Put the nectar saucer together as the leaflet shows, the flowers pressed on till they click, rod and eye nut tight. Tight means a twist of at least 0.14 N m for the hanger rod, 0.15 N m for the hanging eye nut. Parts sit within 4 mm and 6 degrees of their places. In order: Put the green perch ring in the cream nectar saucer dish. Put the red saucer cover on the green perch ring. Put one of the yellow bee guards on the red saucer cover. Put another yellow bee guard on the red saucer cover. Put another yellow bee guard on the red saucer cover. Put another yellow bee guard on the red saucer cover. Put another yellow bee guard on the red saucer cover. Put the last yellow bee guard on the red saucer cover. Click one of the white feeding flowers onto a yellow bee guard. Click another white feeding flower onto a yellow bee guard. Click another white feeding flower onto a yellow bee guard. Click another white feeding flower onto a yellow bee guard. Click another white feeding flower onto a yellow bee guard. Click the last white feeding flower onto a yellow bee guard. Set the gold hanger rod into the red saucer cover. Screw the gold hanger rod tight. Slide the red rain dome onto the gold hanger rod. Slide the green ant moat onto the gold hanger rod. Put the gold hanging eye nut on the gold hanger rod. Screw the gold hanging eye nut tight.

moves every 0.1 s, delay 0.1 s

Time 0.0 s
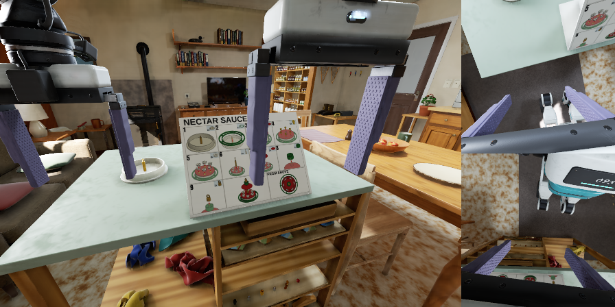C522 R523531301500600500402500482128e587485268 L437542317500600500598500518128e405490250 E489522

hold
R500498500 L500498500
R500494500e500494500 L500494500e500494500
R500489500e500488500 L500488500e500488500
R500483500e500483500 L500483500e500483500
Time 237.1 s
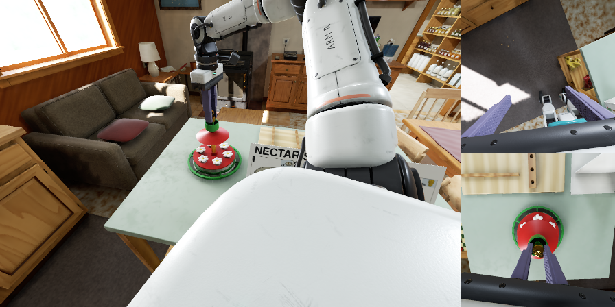C540 R481582394500600500461500408026e533497343 L390535237500600500547500588128e422483170 E438540

R500501500500500500512
hold
hold
hold
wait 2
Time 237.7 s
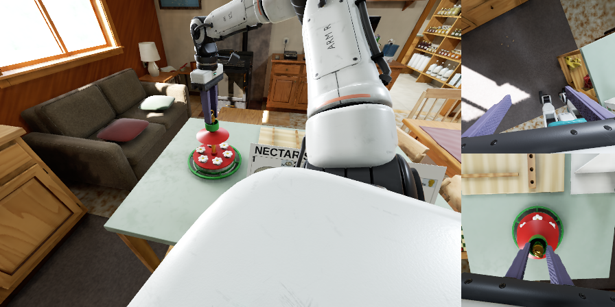C540 R481582394500600500461500408038e533497343 L390535237500600500547500588128e422483170 E438540

R500499500500496500500
R500499500500477500500e505507505
R500500500500457500500
R500501501500448500500
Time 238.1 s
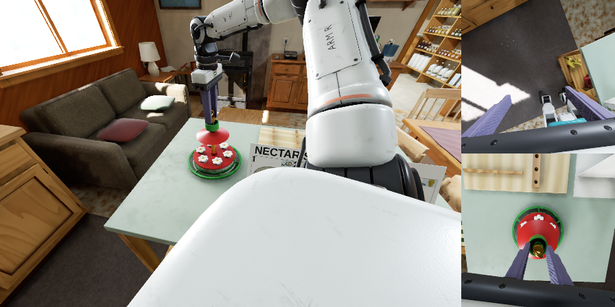C540 R481582394500600500484500401038e535499344 L390535237500600500547500588128e422483170 E438540

R500500500500447500500
R500500500500447500500
R501500500500446500500
R500500500500446500500
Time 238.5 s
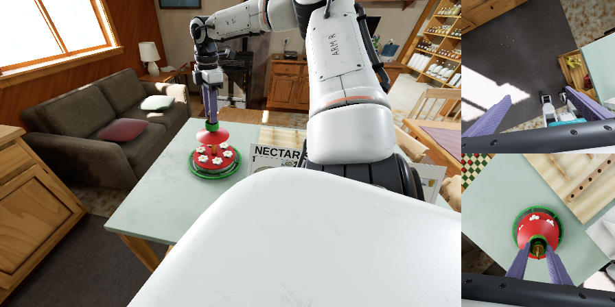C540 R481582394500600499561500421038e538503347 L390535237500600500547500588128e422483170 E438540

R500500500500447500500
R500500500500447500500e506511505
R500500500500446500500
R500500500500446500500
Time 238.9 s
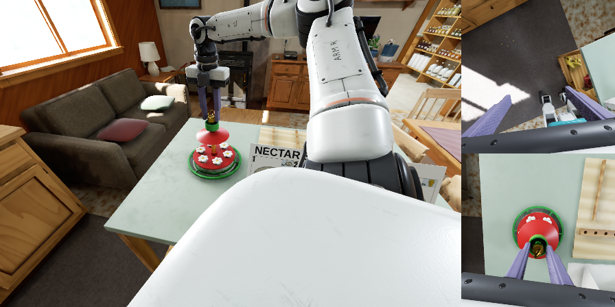C540 R481582394500600499600500490038e540508349 L390535237500600500547500588128e422483170 E438540

R500500500500447501500
R500500500500447501500
R500501500500446500500
R500501500500446500500
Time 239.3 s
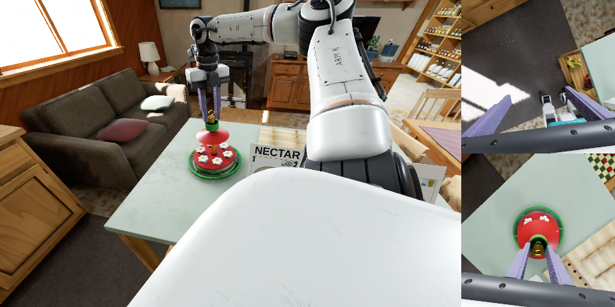C540 R481582394500600500575500566038e541510350 L390535237500600500547500588128e422483170 E438540

R499500500500447500500
R500500500500447500500e502508503
R500500500500446500500
R500500500500446500500
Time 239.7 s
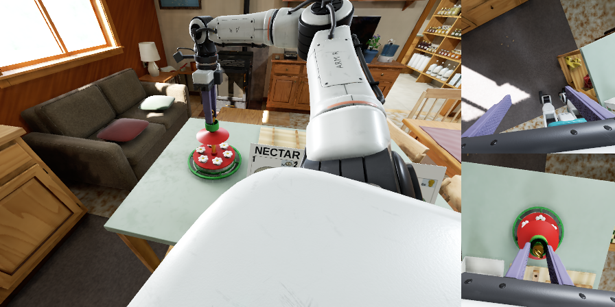C540 R481582394500600500503500600038e542513351 L390535236500600500547500588128e422483170 E438540

R500499500500447500500
R500500500500447500500
R500500500500446500500
R500500500500446500500e502507502
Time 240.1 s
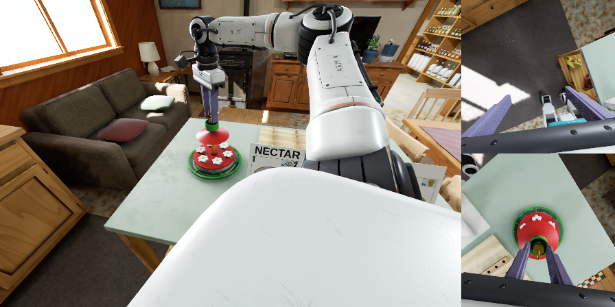C540 R481582394500600501429499571038e543515351 L390535237500600500547500588128e422483170 E438540

R500500500500447500500
R500501500500447500500
R500500500500446499500
R500500500500446499500
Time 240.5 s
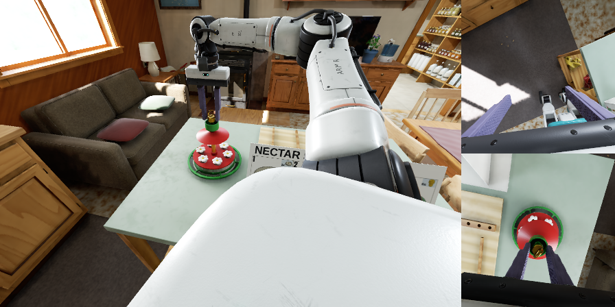C540 R481582394499600500400499497038e543517352 L390535236500600500547500588128e422483170 E438540

R500500500500450500500
R500500500500470500500
R500500500500490500500
hold
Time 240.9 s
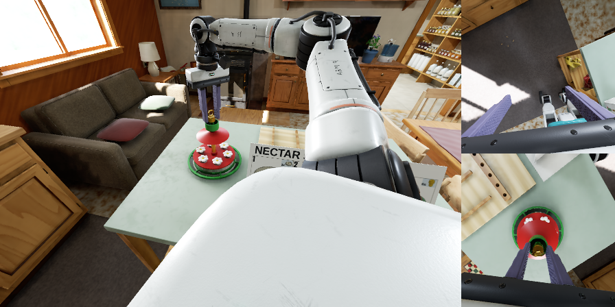C540 R481582394500600500418500443038e543517352 L390535237500600500547500588128e422483170 E438540

R500500500500500500463
hold
hold
hold
hold
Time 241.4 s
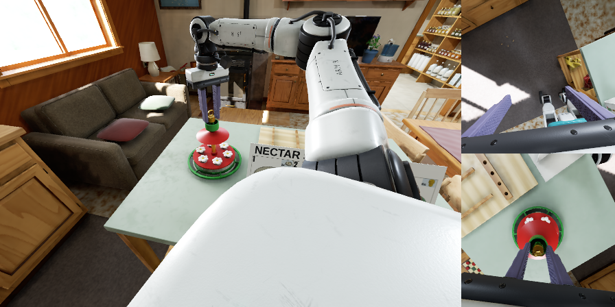C540 R481582394500600500418500442027e543517352 L390535237500600500547500588128e422483170 E438540

hold
R500500500500504500500
R500500500500523500500e500502501
R500500500500544500500
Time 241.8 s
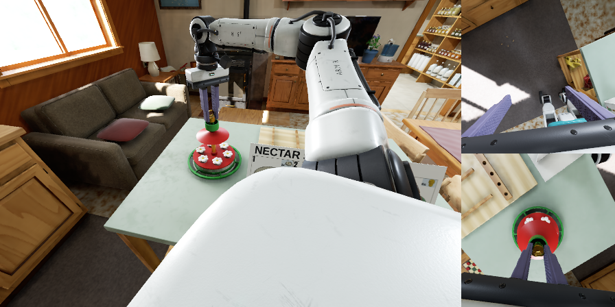C540 R481582394500600500415500448026e543517352 L390535237500600500547500588128e422483170 E438540

R500500500500553500500
R500500500500554500500
R500500500500555500500
R500500500500555500500e500498499
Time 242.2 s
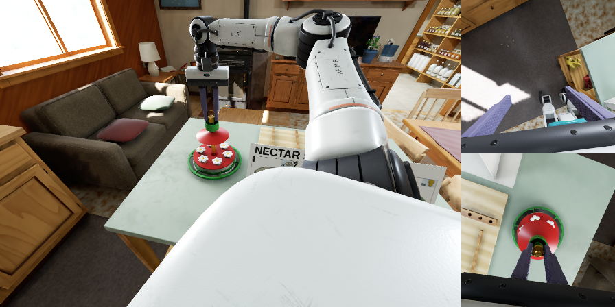C540 R481582394500600500403500525026e543515351 L390535237500600500547500588128e422483170 E438540

R500500500500554500500
R500500500500554500500
R500500500500555500500
R500500500500555500500
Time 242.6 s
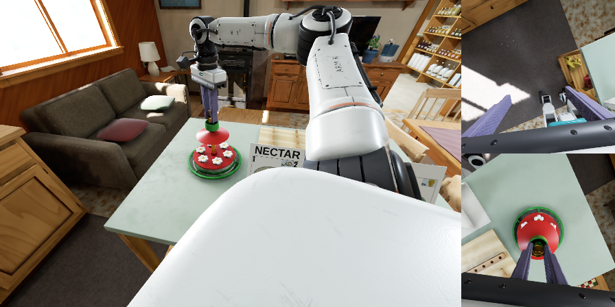C540 R481582394500600500453500588026e542514351 L390535236500600500547500588128e422483170 E438540

R500500500500555500500e500498499
R500500500500554500500
R500500500500554500500
R500500500500555500500
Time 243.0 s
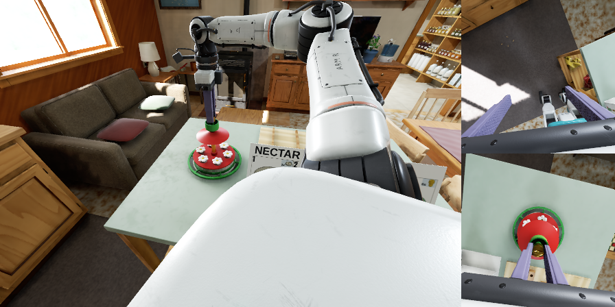C540 R481582394500600500533500594026e542512350 L390535237500600500547500588128e422483170 E438540

R500500500500555500500
R500500500500555500500
R500500500500555500500e498495498
R500500500500554500500
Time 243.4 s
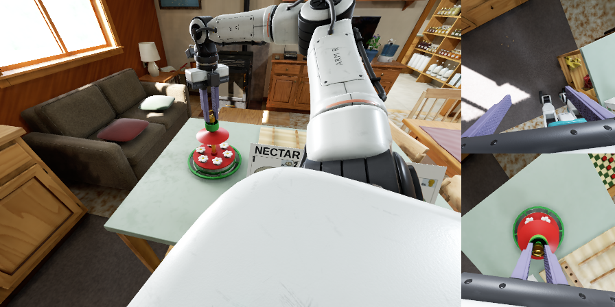C540 R481582394500600500592500538026e541509349 L390535237500600500547500588128e422483170 E438540

R500500500500554500500
R500500500500555500500
R500500500500555500500
R500500500500554500500e496493497
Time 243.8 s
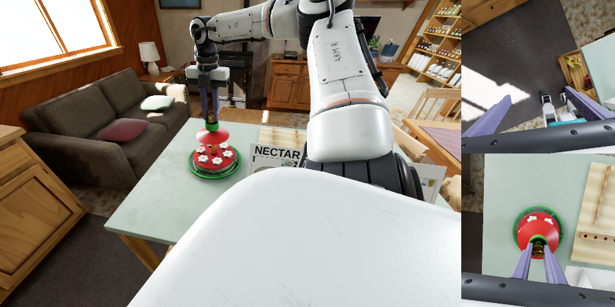C540 R481582394500600500590500457026e539505347 L390535237500600500547500588128e422483170 E438540

R500500500500554500500
R500500500500555500500
R500501500500555500500
R500501500500554500500
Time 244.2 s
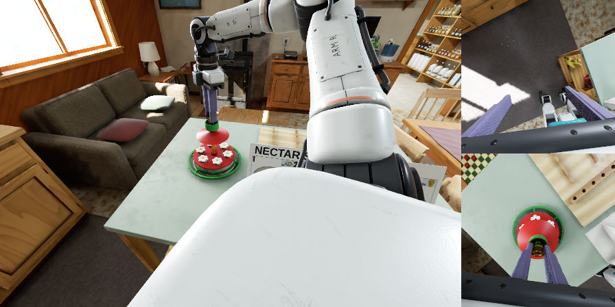C540 R481582394500600500529500404026e537501345 L390535237500600500547500588128e422483170 E438540

R500501500500554500500e492491495
R500501500500551499500
R500500500500532500500
R500500500500511500500
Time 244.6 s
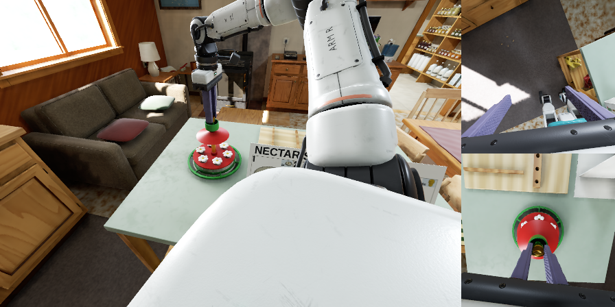C540 R481582394500600500455500411026e534497343 L390535237500600500547500588128e422483170 E438540

hold
hold
R500500500500500500511
hold
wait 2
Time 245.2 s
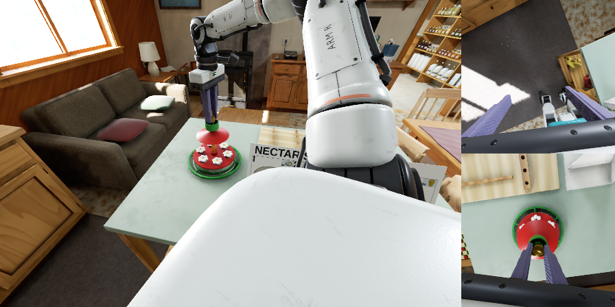C540 R481582394500600500452500413029e533497343 L390535237500600500547500588128e422483170 E438540

hold
hold
R500500500500487500500
R500500500500465500500
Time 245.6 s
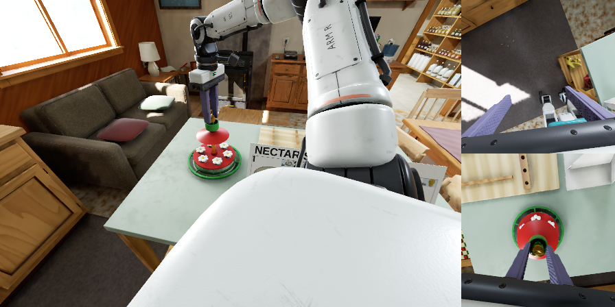C540 R481582394500600500459500409037e534497343 L390535237500600500547500588128e422483170 E438540

R500500500500451500500
R500501501500446500500
R500501500500445500500
R500500500500445500500e507512507
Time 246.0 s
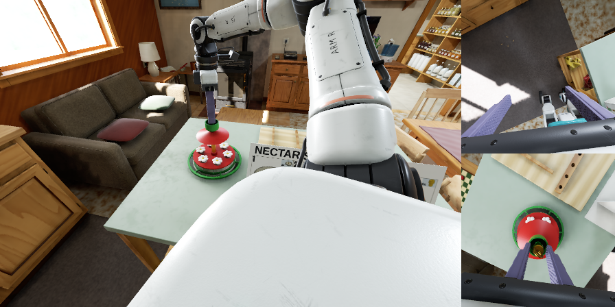C540 R481582394500600500536500407037e537502346 L390535237500600500547500588128e422483170 E438540

R500500500500446500500
R500500500500446500500
R500500500500445500500
R500500500500445500500
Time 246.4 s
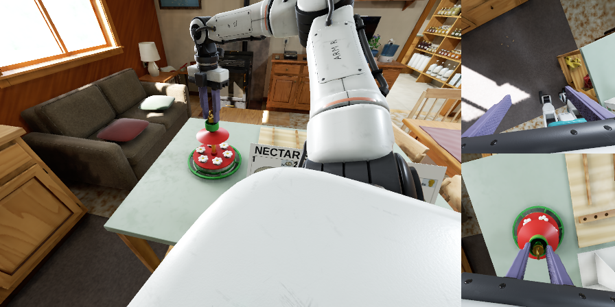C540 R481583394500600500593500464037e539506348 L390535237500600500547500588128e422483170 E438540

R500500500500446500500
R500500500500446500500e505510504
R500500500500445500500
R500501500500445500500
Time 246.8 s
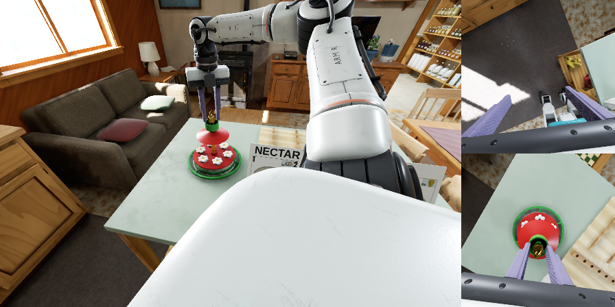C540 R481583394500600500590500544037e541510350 L390535237500600500547500588128e422483170 E438540

R500500500500445500500
R500500500500446501500
R500500500500446501500
R500500500500445500500
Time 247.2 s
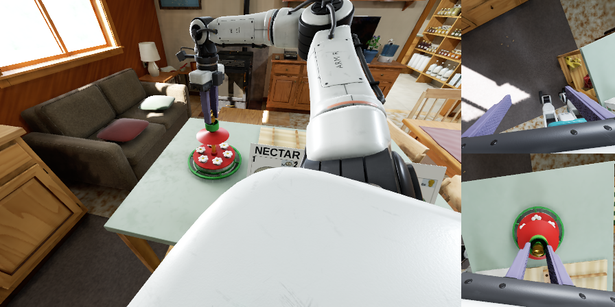C540 R481583394500600500528500596037e542512350 L390535237500600500547500588128e422483170 E438540

R500500500500445499500e501507502
R500500500500446500500
R500500500500446500500
R500500500500445500500
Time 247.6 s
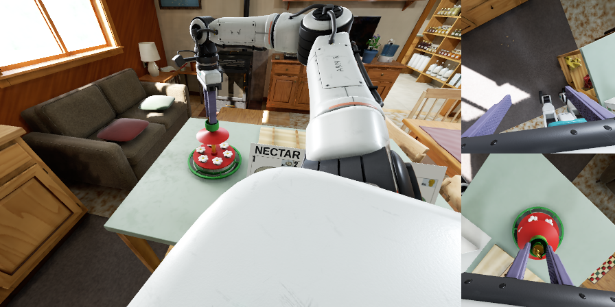C540 R481582394500600501447499585037e543515351 L390535236500600500547500588128e422483170 E438540

R500501500500445500500
R500500500500446500500
R500500500500446500500e500505502
R500500500500445499500
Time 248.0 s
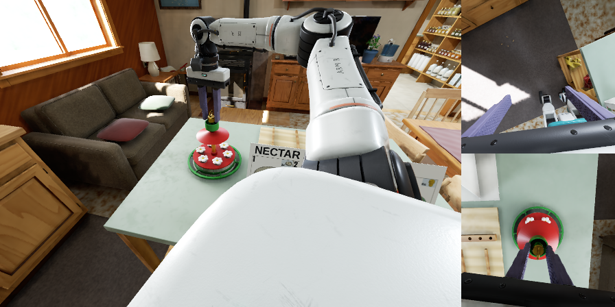C540 R481582394499600500402499518037e543516352 L390535237500600500547500588128e422483170 E438540

R500500500500445499500
R500500500500445500500
R500500500500458500500
R500500500500480500500
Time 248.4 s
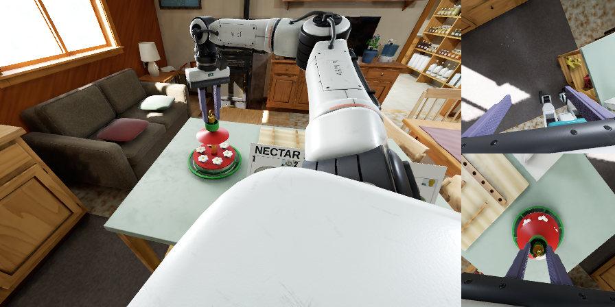C540 R481583394500600500416500445037e543517352 L390535237500600500547500588128e422483170 E438540

hold
hold
R500500500500500500463
hold
hold
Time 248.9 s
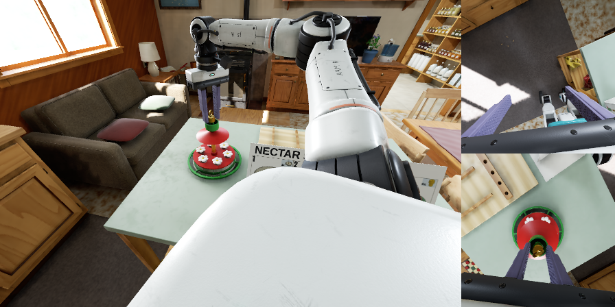C540 R481582394500600500419500441037e543517352 L390535237500600500547500588128e422483170 E438540

hold
hold
hold
R500500500500513500500e500503501
R500500500500535500500
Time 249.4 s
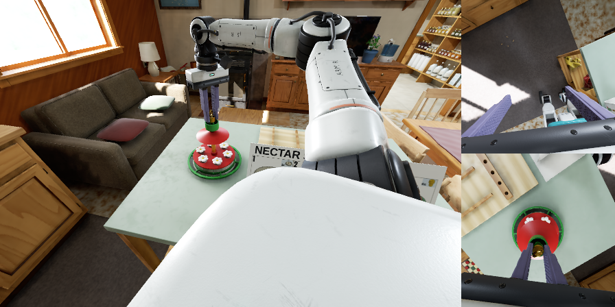C540 R481582394500600500418500443025e543518352 L390535237500600500547500588128e422483170 E438540

R500500500500550500500
R500500500500554500500
R500500500500554500500
R500500500500554500500e500498500
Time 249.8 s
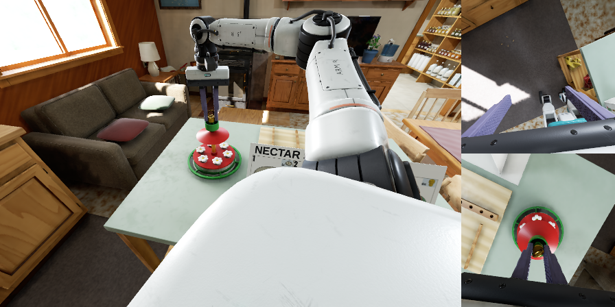C540 R481582394500600500401500514025e543516352 L390535236500600500547500588128e422483170 E438540

R500500500500555500500
R500500500500555500500
R500500500500555500500
R500500500500555500500
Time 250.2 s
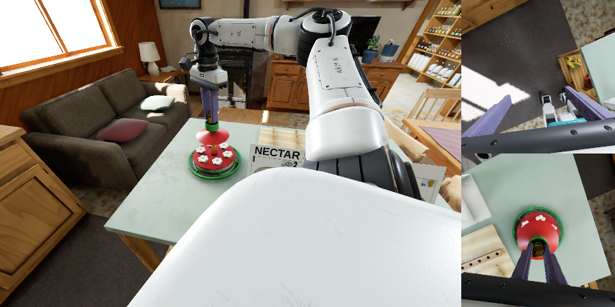C540 R481583394500600500443500582025e543515351 L390535237500600500547500588128e422484170 E438540

R500500500500554500500e499497499
R500500500500554500500
R500500500500555500500
R500500500500555500500
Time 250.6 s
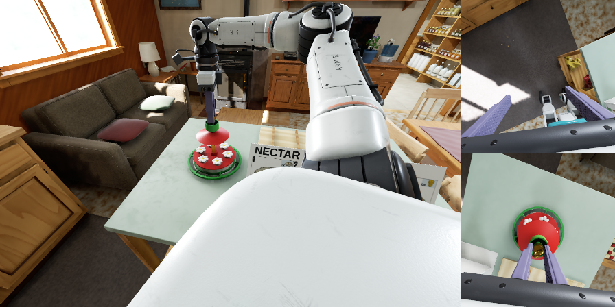C540 R481583394500600500523500597025e542512350 L390535236500600500547500588128e422484170 E438540

R500500500500555500500
R500500500500554500500e498496498
R500500500500554500500
R500500500500555500500
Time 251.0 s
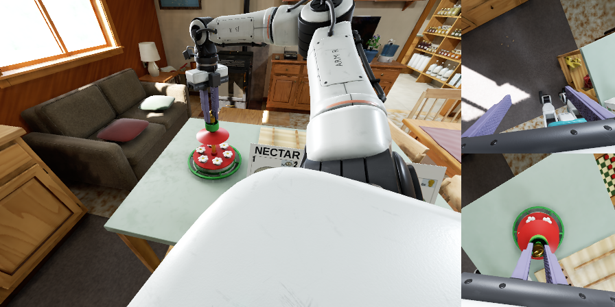C540 R481583394500600500587500549025e541510349 L390535236500600500547500588128e422483170 E438540

R500500500500555500500
R500500500500555500500e497494498
R500500500500554500500
R500501500500554500500
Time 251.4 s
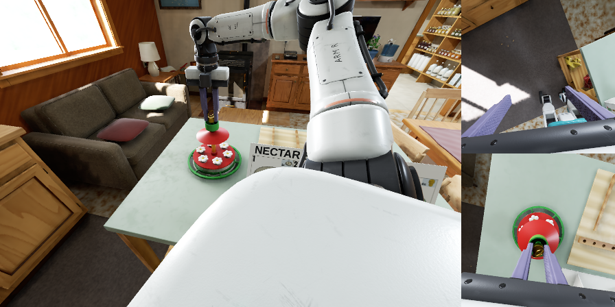C540 R481583394500600500595500468025e540506348 L390535237500600500547500588128e422483170 E438540

R500501500500555500500
R500501500500555500500
R500501500500554500500
R500501500500554500500e495492496
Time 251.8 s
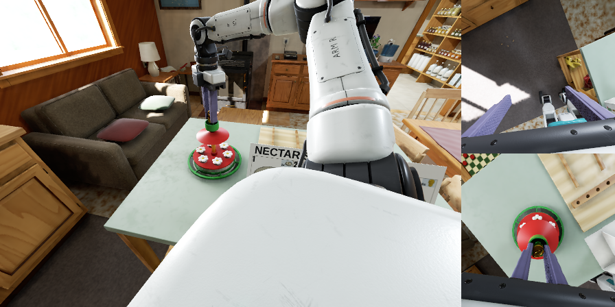C540 R481583394500600500540500408025e537502346 L390535237500600500547500588128e422483170 E438540

R500501500500555500500
R500501500500555500500
R500501500500542500500
R500501500500520500500
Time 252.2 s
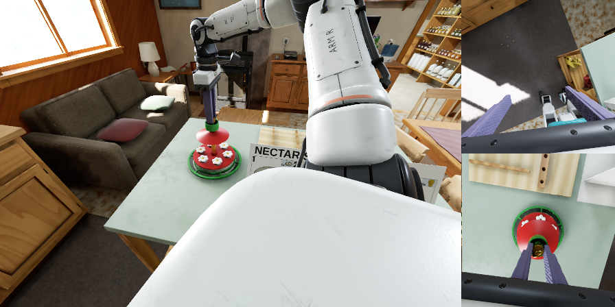C540 R481583394500600500461500408025e534498344 L390535237500600500547500588128e422483170 E438540

hold
hold
R500501500500500500512
hold
hold
